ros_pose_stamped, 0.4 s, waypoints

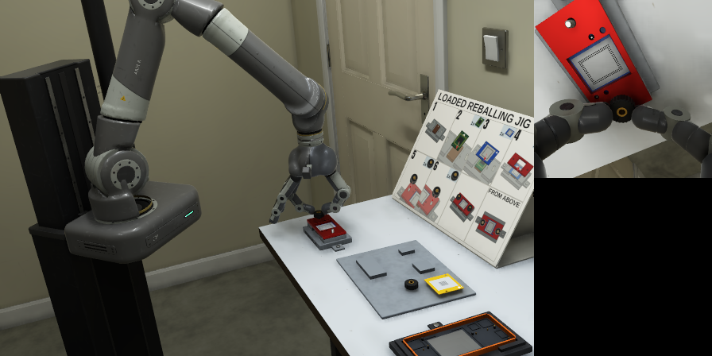R 437 242 49, 0 0 -100, -97 -25 0, 16, tips 0 -21 158, 30 103 173, 0 18 160, -30 103 172. Base. Camera 1036 -916 644, -50 79 -35, 86 49 -13
pose: {position: {x: 0.4373, y: 0.2422, z: 0.0489}, orientation: {x: -0.789, y: 0.614, z: 0.001, w: 0.001}}
gripper: {position: 0.0155}
thumb: {thumb_x: 0.0000, thumb_y: -0.0212, thumb_z: 0.1579}
index: {index_x: 0.0303, index_y: 0.1030, index_z: 0.1727}
middle: {middle_x: 0.0000, middle_y: 0.0177, middle_z: 0.1602}
ring: {ring_x: -0.0303, ring_y: 0.1029, ring_z: 0.1722}
base: {forward: 0.0000, left: 0.0000, turn_left: 0.000}

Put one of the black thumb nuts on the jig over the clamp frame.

pose: {position: {x: 0.4374, y: 0.2424, z: 0.0484}, orientation: {x: -0.949, y: 0.316, z: 0.001, w: 0.001}}
gripper: {position: 0.0215}
thumb: {thumb_x: 0.0000, thumb_y: -0.0248, thumb_z: 0.1580}
index: {index_x: 0.0303, index_y: 0.1032, index_z: 0.1724}
middle: {middle_x: 0.0000, middle_y: 0.0214, middle_z: 0.1603}
ring: {ring_x: -0.0303, ring_y: 0.1033, ring_z: 0.1719}
